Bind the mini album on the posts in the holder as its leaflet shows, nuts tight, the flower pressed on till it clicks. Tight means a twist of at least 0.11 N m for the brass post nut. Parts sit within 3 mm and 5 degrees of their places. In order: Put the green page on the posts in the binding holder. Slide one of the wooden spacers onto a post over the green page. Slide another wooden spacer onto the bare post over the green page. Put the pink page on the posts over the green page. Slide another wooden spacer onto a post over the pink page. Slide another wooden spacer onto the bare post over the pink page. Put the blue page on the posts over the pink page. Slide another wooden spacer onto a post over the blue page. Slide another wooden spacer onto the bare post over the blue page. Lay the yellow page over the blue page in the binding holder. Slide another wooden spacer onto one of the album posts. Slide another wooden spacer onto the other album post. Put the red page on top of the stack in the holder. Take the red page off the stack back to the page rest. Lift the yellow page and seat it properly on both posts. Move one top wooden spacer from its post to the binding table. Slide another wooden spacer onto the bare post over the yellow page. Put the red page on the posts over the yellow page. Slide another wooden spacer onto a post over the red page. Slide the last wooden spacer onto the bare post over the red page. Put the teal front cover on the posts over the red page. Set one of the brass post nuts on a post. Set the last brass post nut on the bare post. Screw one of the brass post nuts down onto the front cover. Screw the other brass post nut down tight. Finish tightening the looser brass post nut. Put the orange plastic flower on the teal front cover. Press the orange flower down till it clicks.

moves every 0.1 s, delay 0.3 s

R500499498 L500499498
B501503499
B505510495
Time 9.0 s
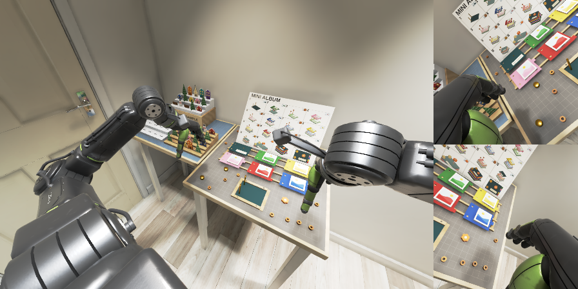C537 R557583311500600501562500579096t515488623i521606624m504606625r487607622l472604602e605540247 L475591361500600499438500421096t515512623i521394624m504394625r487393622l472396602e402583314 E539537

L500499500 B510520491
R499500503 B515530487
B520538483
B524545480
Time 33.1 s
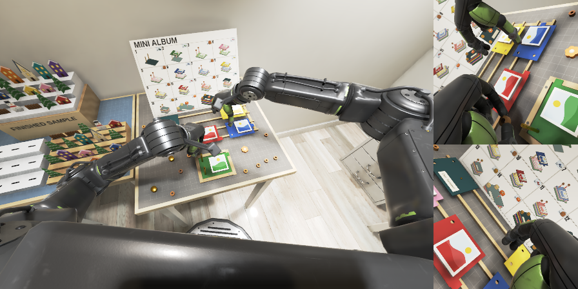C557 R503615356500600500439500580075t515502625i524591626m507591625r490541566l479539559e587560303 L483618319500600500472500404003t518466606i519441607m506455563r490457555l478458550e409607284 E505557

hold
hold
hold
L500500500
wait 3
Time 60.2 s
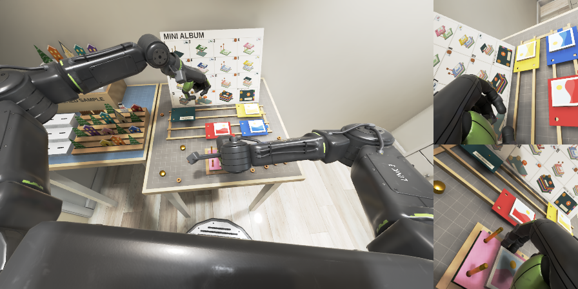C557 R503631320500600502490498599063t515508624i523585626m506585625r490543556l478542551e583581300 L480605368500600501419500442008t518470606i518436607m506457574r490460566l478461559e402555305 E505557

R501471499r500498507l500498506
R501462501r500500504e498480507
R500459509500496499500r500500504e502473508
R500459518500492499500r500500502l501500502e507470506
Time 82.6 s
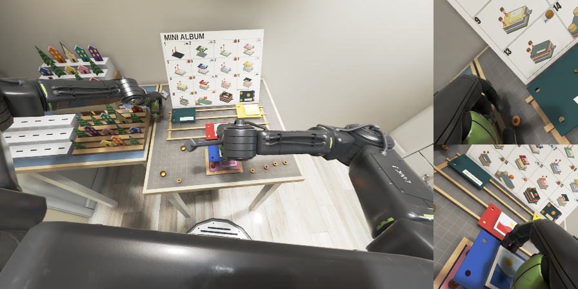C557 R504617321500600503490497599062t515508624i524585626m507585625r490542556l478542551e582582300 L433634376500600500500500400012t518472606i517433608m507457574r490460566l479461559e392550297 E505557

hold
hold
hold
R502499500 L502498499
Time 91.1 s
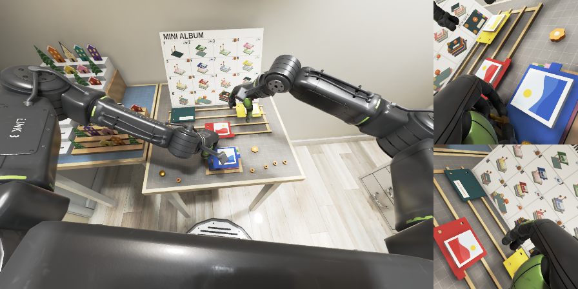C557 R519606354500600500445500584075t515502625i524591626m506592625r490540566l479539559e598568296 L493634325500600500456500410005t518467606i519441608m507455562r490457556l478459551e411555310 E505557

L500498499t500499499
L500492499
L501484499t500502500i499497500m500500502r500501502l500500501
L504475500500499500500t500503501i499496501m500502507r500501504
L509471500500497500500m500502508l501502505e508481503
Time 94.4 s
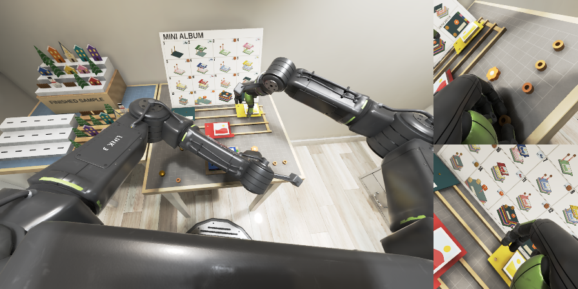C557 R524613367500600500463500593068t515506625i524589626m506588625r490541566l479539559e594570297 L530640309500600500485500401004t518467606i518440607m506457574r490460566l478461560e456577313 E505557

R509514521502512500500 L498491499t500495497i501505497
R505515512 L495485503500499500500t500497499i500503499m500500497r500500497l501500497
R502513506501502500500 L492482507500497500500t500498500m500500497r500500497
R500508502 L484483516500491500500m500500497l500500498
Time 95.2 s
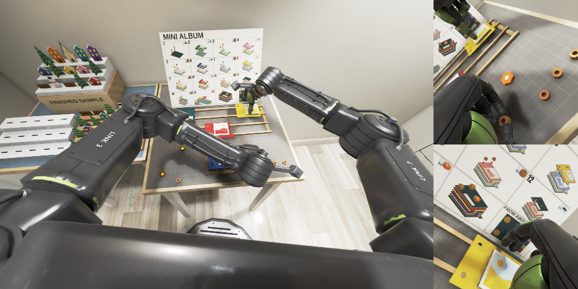C557 R533627385500600502493498600068t515505625i524588626m506589625r490540566l479539559e584575301 L526633313500600500491500400003t518467606i518441607m507457569r490460561l479461555e452573315 E505557

L476485494500482500500t501497499i501504499e494492502
L478486488500482500500t501496498i501504498m500500499r500499499l500499499e500486503
L478485486500483500500i501505498m500500498r500499498e501479504
L475485486500483501500t500495497l500499498e499476504
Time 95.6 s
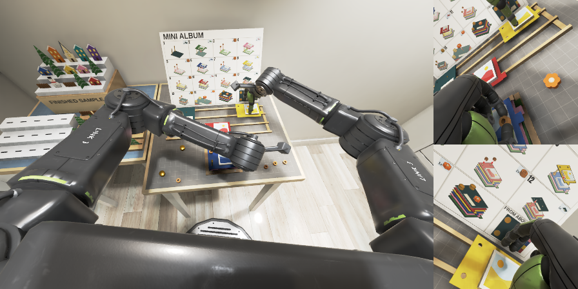C557 R533626385500600503493497600068t515505625i524588626m506589625r490540566l479539559e584575301 L514627318501600500517500401003t518467606i518441607m507456566r490459559l479460553e446571316 E505557

L472485488499482501500t500494497i501506497m500499498r500499498e495476503
L473487492499483500500e491478502
L475491495500485500500e491481501
L481499497500490501500e492487501
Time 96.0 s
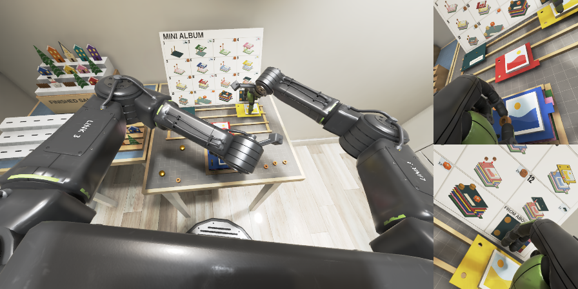C557 R533626385500600503493497600068t515505625i524588626m506589625r490540566l479539559e584575301 L504621313501600501543500410003t518467606i519442608m507456564r490457557l478458552e445563317 E505557

L488505498499496501500e494495500
R500498499 L494504498e496498500
L498501499e499498500
hold
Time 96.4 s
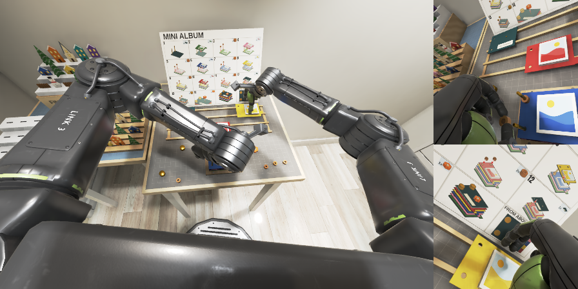C557 R533626385500600503493497600068t515505625i524588626m506589625r490540566l479539559e584575301 L495618311501600501560500420003t517467606i519442608m507455563r490457556l478458551e441555318 E505557

hold
L502501499e503499500
L504503500e507495500
L504504501e507494500
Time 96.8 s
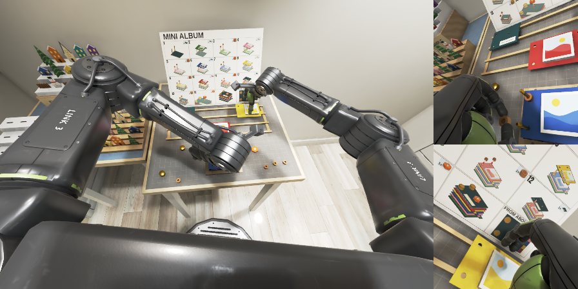C557 R533626385500600503493497600068t515505625i524588626m506589625r490540566l479539559e584575301 L492619311500600500562500421003t517467606i519442608m507455563r490457556l478458551e440554318 E505557

L502504500e505495500
L501505499e503498501
L500505499
L500505499
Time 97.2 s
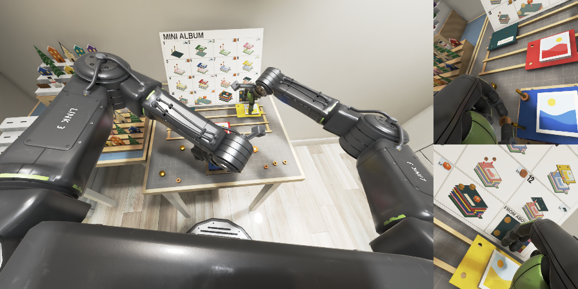C557 R533626385500600503493497600068t515505625i524588626m506589625r490540566l479539559e584576301 L493621311500600500562500421003t517467606i519442608m507455563r490457556l478458551e442553318 E505557

L500504500
L499504500
L499505499
L499508498
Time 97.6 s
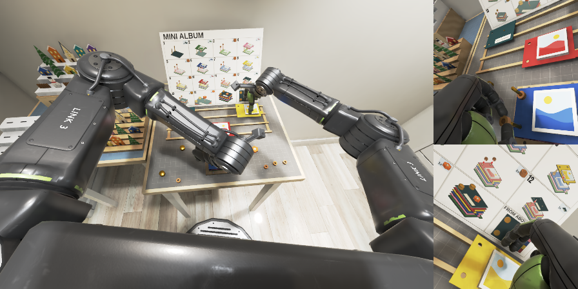C557 R533626385500600503493497600068t515505625i524588626m506589625r490540566l479539559e584575301 L494623311500600500562500421003t517467606i519442608m507455563r490457556l478458551e444553318 E505557

R499500499 L499512498
R499505499 L499514499
R499511499500501500500 L500515499
R500513499 L499514499
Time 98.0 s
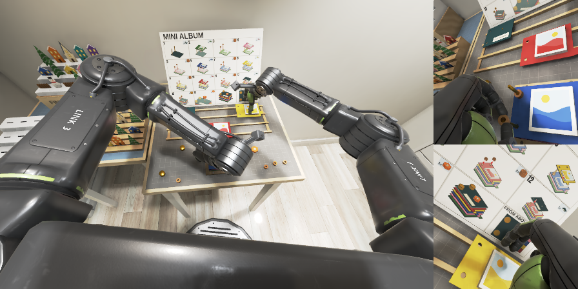C557 R533626385500600503493497600068t515505625i524588626m506589625r490540566l479539559e584575301 L494625311500600500562500421003t518466606i519442607m507455563r490457556l478458551e444555318 E505557

R500511499 L500508499t500497499i500504499
R500506499 Li500503500
hold
Lt500496499i500503500
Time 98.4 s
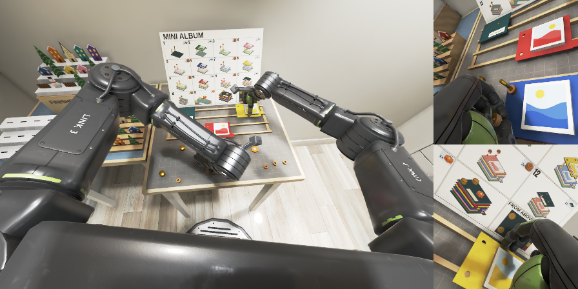C557 R533630385500600503494497600068t515505625i524588626m506589625r490540566l479539559e583578300 L494631312500600500562500421000t518462604i519446605m507454562r490457556l478458551e444558318 E505557

Rt500504500i500496500m500495500 Lm500501502
Lt500499500i500499500m500500502r499501501l500501501
Rt500504500i500496500 Lt499505502i499492502m500501506r499500504l501503503
Rt500501500i500501500m500499500 Lt499508502i498488502m500501510r500502505l501502507
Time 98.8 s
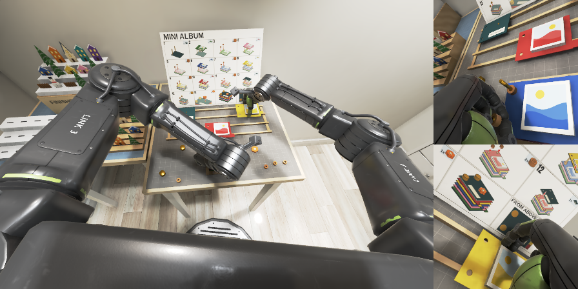C557 R533632386500600503494497600068t515505625i524588626m506588625r490540566l479539559e583578301 L494632312500600501562500421000t518462604i519448605m507454561r490457556l478458551e444558318 E505557

Rt500504500i500499500m500499500r500501499 Lt499508502i498488502m500502510r500502508
Rt501508500i500497500m500497500r500500497l500501498 Li499494501m500502510l500500504
Rt501511500i500495500m500495500l501500497 L501507498i500498500m499501510r500501503
Rr500500497l501501497 Lm499501511r500500501l500500501
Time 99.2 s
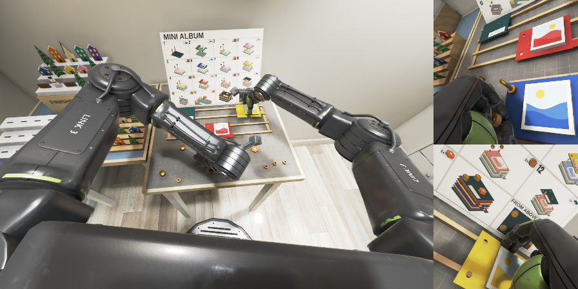C557 R533632386500600503494497600063t515507624i524585626m506585625r490540566l479539559e583578301 L494632312500600501562500421003t518466606i518442607m507454562r490458560l479461555e444558318 E505557

Rt501512499i500494499m500493499r500500497l501501498 L502506498m499500511
Ri499494500r500500497l501500498 L501500498m500500512
R500500500r500500497l500500498 L501492499m500499512
R500496499t501513499r500500497l500500498 L499479501m500499512e496485501
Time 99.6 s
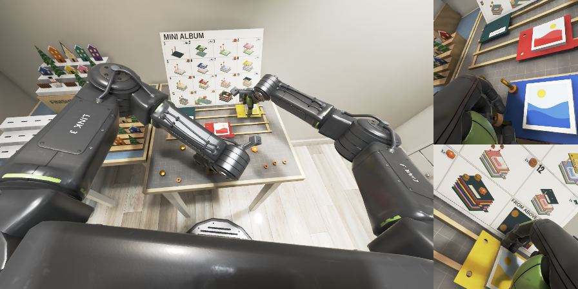C557 R533632386500600503494497600062t515508625i524585626m506585625r490540563l479539556e583578301 L494631312500600501562500421009t518470607i518436608m506456565r490460565l479461559e444558318 E505557

R500491498e501500500 L496467502500502500500m500498510e491475501
R497484493i500495500r500501498l500501498e505491501 L489463506500508500500m500500499e478468499
R493481485 L481465512501514500500m500499495e467456495
R486483472 L476466516501517500500e459455489
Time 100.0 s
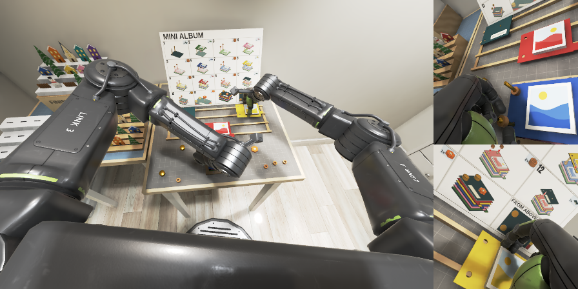C557 R533632386500600503494497600062t515508624i524584626m506584625r490540560l479540554e583578301 L494628312500600500562500421010t518471607i518436608m506457577r490460566l479461559e443555318 E505557

R481488460500499499500r499501499l500501499 L476465517500517500500m500500497
R479490454 L476465517500517500500
R478490454 L476466517500517500500m500501498
R479491454499499500500r500501499 L477467516500517500500
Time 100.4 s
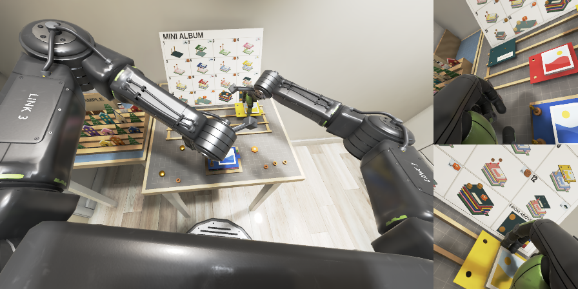C557 R530625379500600503494497600062t515508624i524584626m506585625r491541558l479541552e587575299 L487611317500600501546501411010t518471607i518436608m506455577r490460566l479461559e430538315 E505557

R479491453e501501499 L479469515500515500500
R479490453e498500501 L484476511501511500500
R479490454e493501503 L490485507501508500500
R479491454499499499500 L496493503e491504495
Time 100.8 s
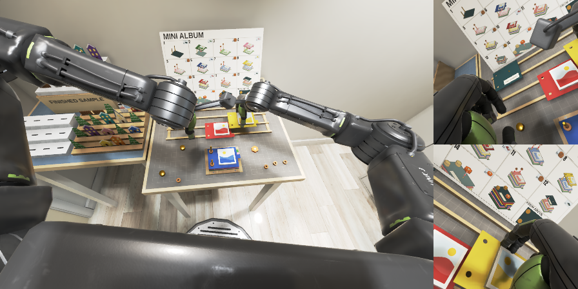C557 R521621359500600503492497600062t515508624i524584626m506585625r490542557l478542551e591577297 L476597324500600500522500402010t518471607i518436608m506456575r490460566l479461559e407529305 E505557

R479491454
R479492455500499500500
R480494457500499500500
R486501470
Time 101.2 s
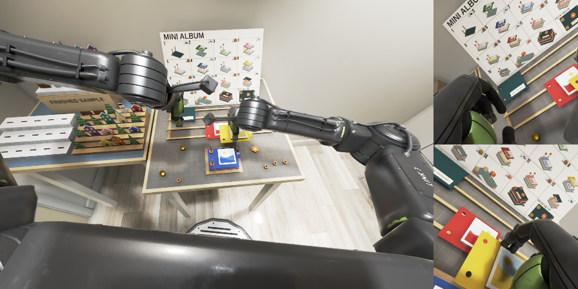C557 R512618339501600503492497600062t515508624i524584626m506585625r490542556l478542551e589578298 L472590328501600500509500400010t518471607i518436608m506456574r490460566l479461559e398529298 E505557

R493506484
R497506493
hold
R501499499
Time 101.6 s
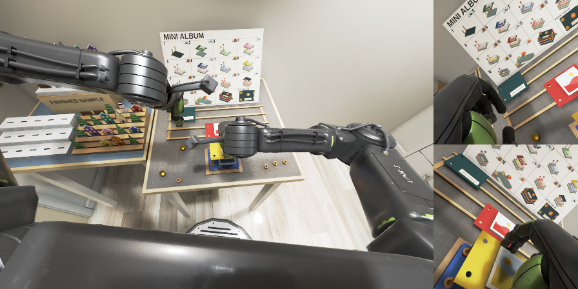C557 R504616322501600504491496599062t515508624i524584626m506585625r490542556l478542551e582581300 L472590328501600500510500400010t518471607i518436608m506456574r490460566l479461559e398529298 E505557

hold
hold
hold
R501501501500498501500 L501499499500500501500
R501502502501498502500
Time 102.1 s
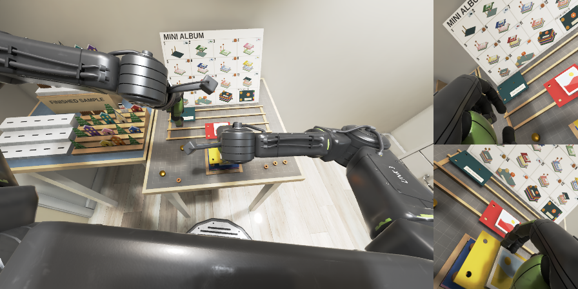C557 R504618320501600503491497600062t515508624i524584626m506585625r490542556l478542551e581582300 L472590328501600500510500400010t518471607i518436608m506456574r490460566l479461559e398529298 E505557

R501501501501499502500
hold
R500500499
R500501499
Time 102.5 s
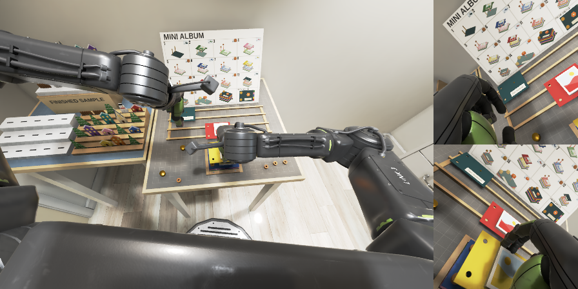C557 R504618321499600504489496599062t515508624i524584626m506585625r490542556l478542551e583583299 L472590328500600500510500400010t518471607i518436608m506456574r490460566l479461559e398529298 E505557

R500501499
R501501499
R501501499
hold
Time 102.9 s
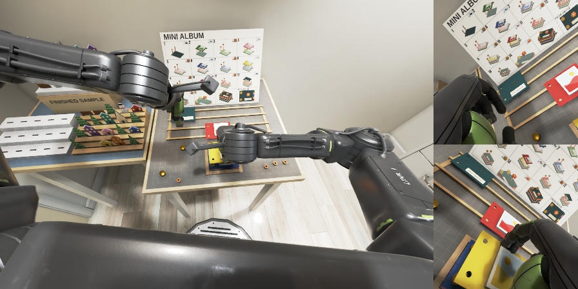C557 R504619321499600504489496599062t515508624i524584626m506585625r490542556l478542551e583583299 L472590328500600500510500400010t518471607i518436608m506456574r490460566l479461559e398529298 E505557

hold
R500503498500500497500e496496504 L493499502
R501507497500501495500e493498504 L484499506499499500500
R500511498t500513499i499493499r500501499 L472498510499497500500
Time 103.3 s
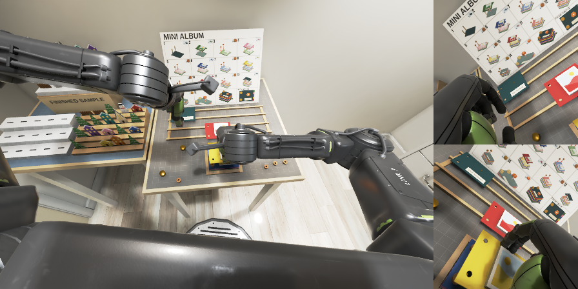C557 R504619321499600504489496599062t515508624i524584626m506585625r490542556l478542551e583583299 L472590328500600500510500400010t518471607i518436608m506456574r490460566l479461559e398529298 E505557

R500514498t500504500i500494499m500496500r500501500 L464498513500496500500
R501516498i500494500 L469499511500496500500
R501518498t502502500i500496500m500499500r500500501l500500501 L480500508
R502518498t501501500i500498500m500501500r500499500l500500501 L492500505500499501500
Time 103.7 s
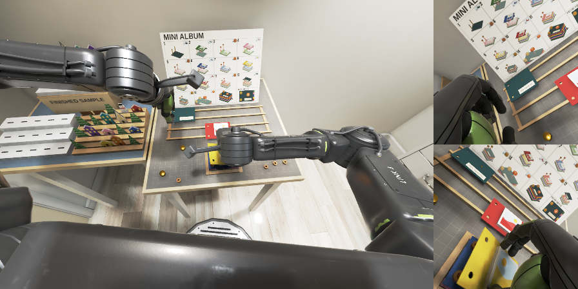C557 R504621321503600504489496599049t514516623i524582625m506579624r490542556l478542551e581583300 L465590331500600499512499401010t518471607i518436608m506456574r490460566l479461559e392531294 E505557

R502518498t501499500i500501500m500503500r500500499l500500499 L498500503
Rt501497501i500503500m500505501r500500499l500500499
Rt501495501i500505500m500508501
Rt502486503i500511501m501516502r500500503l501499504
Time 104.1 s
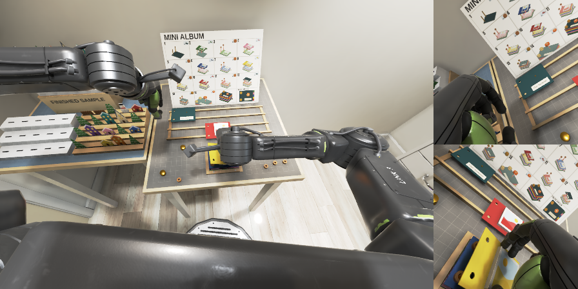C557 R504622322502600504490496599049t512516622i523583625m506577623r490542557l478542552e581584300 L455590335500600499516499401010t518471607i518436608m506456574r490460566l479461559e385534289 E505557

Rt504482503i501512500m501519502r500499504l501499503
Rt505479502i501507500m501519502r500498507l501498506
Rt506479501i500498500m500503500l500500503
Rt506488499i500496500m500496500r500500504l500500503
Rt506498500r500500503l500500502
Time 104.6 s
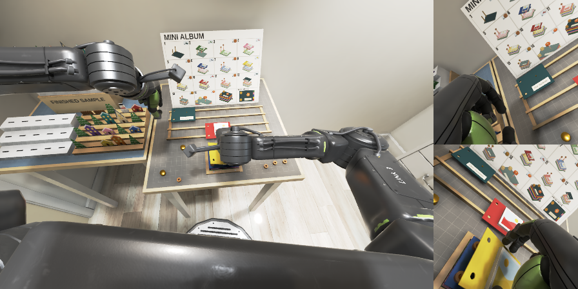C557 R503622322502600504490497599064t511514623i523594626m506591625r490542559l478541554e581584300 L455590335499600499516499401010t518471607i518436608m506456574r490460566l479461559e385534289 E505557

Rt506503501r500500503 L501499498
Rt505506502m500499500r499500504
Rt505508502l500499501
Rt504510502
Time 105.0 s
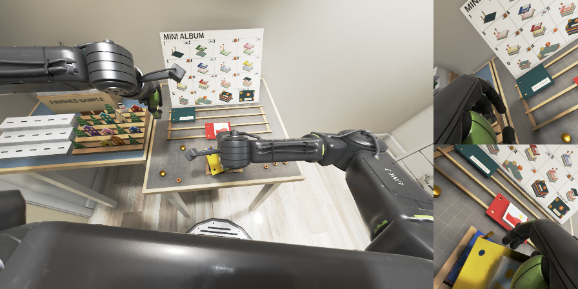C557 R504626320504600503489498599087t514490623i524592625m507593625r490540564l478540557e581585299 L455590335499600499516499401010t518471607i518436608m506456574r490460566l479461559e385534288 E505557

Rt504513502
Rt504514502
Rt504516501
Rt504517501r500500499l501500500
Rt504518501r501500499
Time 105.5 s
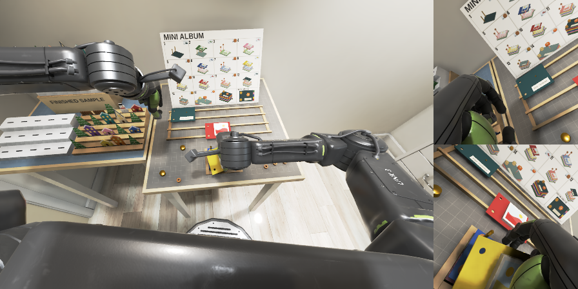C557 R504626320503600503489497599085t515492623i524591625m507592625r490540568l478539559e581585299 L455590335499600499516499401010t518471607i518436608m506456574r490460566l479461559e385534288 E505557

Rt504518501r501500499
Rt504519501r500500499
R500500503t504519501r500500499
R500494503t504520500r500499499
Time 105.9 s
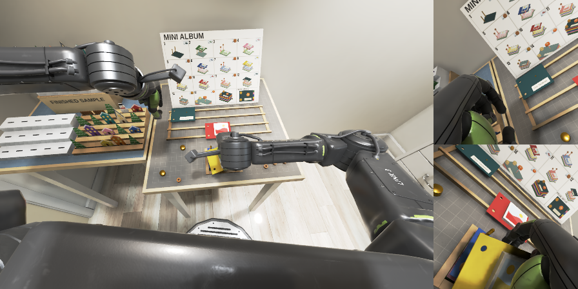C557 R504626320504600503489497599081t515496624i524591625m507592625r490540567l479539559e581585299 L455590335499600499516499401010t518471607i518436608m506456574r490460566l479461559e385534288 E505557

R500485504t503521500r500499499
R504475508t502518500
R511468512r500500499
R521468519500500501500t500504500e520477500
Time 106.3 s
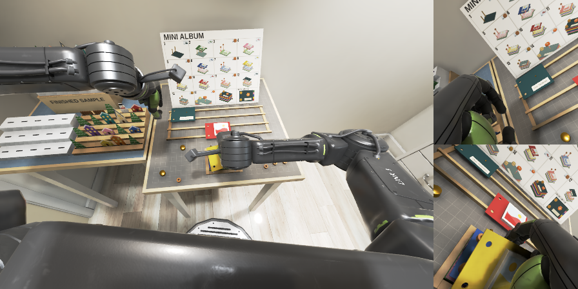C557 R504624320504600503489497599074t517503624i524591625m507592625r490540566l479539559e582585299 L455590335499600499516499401010t518471607i518436608m506456574r490460566l479461559e385534288 E505557

R528470524499500501500t497490500
R531472527t497486500r500500501
R531473528499500501500
R531473528499500501500t499494500
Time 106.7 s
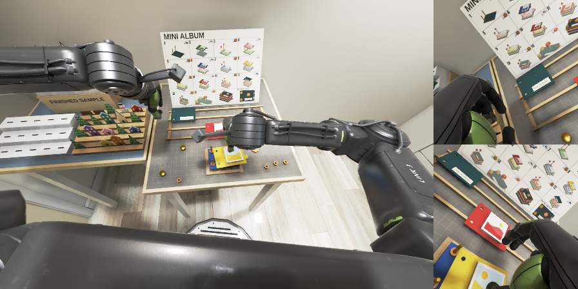C557 R509613325503600503489497599060t518517624i524592625m507592625r490540566l479539559e587577299 L455590335500600499516499401010t518471607i518436608m506456574r490460566l479461559e386534287 E505557

R531472528499500501500
R530473527
R527475525500501501500
R520482518500501501500
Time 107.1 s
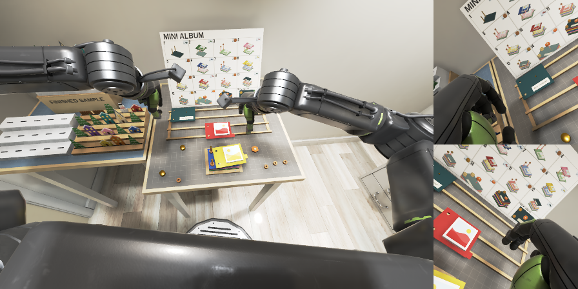C557 R524600340502600501489499599074t515503624i524592625m507592625r490540566l479539559e597569296 L455589335499600499516499401010t518471607i518436608m506456574r490460566l479461559e385534287 E505557

R513488511500500501500
R507494505
hold
hold
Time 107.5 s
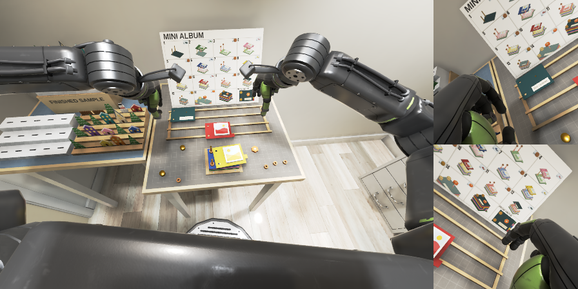C557 R533591349500600500490500599075t515502624i524592625m507592625r490540566l479539559e603564293 L455589334499600499516499401010t518471607i518436608m506456574r490460566l479461559e385534287 E505557

hold
R500499499 L508502497500501500500t500502499i500498500
L518506494500502500500e513496513
R501499499499500500500 L531512491501503500500t500502500e524495523
R501499499 L542517488501504500500e534498531
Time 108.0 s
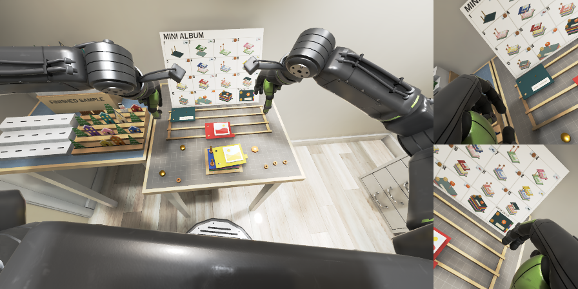C557 R535590351500600500489500599075t515502624i524592625m507592625r490540566l479539559e604563293 L455590334499600499516499401010t518471607i518436608m506456574r490460566l479461559e385534287 E505557

L547520487500505500500e541501534
L548520486500505499500e545504532
L548520486500504499500e548508530
L548521485500505500500e552509526
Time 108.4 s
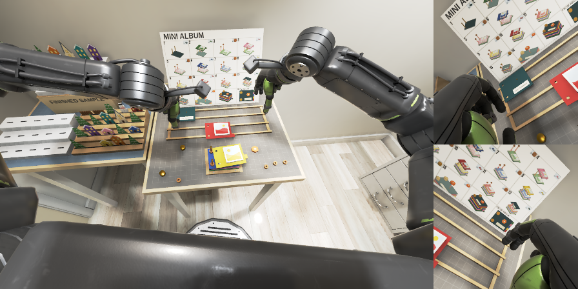C557 R535590351500600500489500599075t515502624i524592625m507592625r490540566l479539559e603563293 L467595331499600500511500401013t518473606i518434608m506456574r490460566l479461559e395533297 E505557

L548520485500505500500
L547519486500505499500
L547519486500505499500
L547520486501505499500e551516509
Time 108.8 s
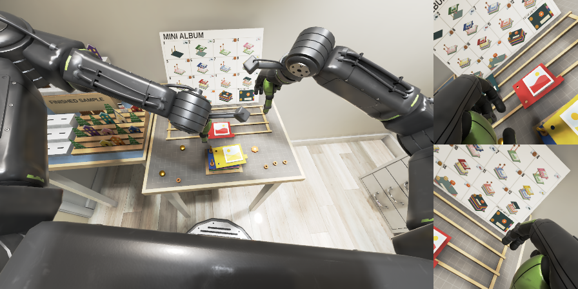C557 R535590350500600499489501599075t515502624i524592625m507592625r490540566l479539559e603563293 L491606325499600500503500400013t518473607i518434608m506456574r490460566l479461559e416535311 E505557

L546520486501505499500e551515504
Re500497500 L546520486500505499500e549517500
L546521486500505500500e545521498
Re500499500 L546520487501505500500e541535495
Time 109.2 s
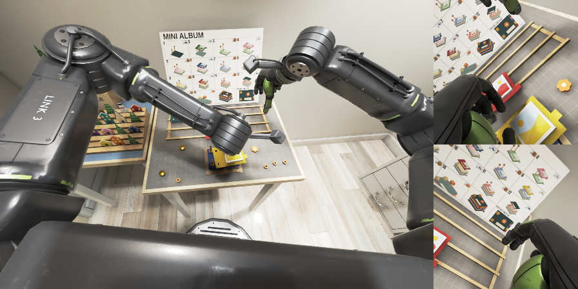C557 R534589350500600499489500599075t515502624i524592625m507592625r490540566l479539559e603563293 L510614320500600500496500400013t518473607i518434608m506456574r490460566l479461559e439542317 E505557

L544522487501505499500e533548492
L540523488500504499500e528552488
L525521492e516542489
L510517496501501499500e505530492
